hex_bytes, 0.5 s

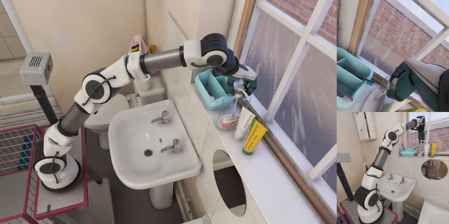R 258 533 623, 10 99 3, 95 -11 28, 22, tips 15 28 124, 21 64 126, 3 65 126, -13 58 122. Camera 1858, 1 72 70, 100 -1 0

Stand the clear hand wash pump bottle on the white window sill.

7FD7FA8078008008009B07FE79A80580686E80180C8688018008B8800
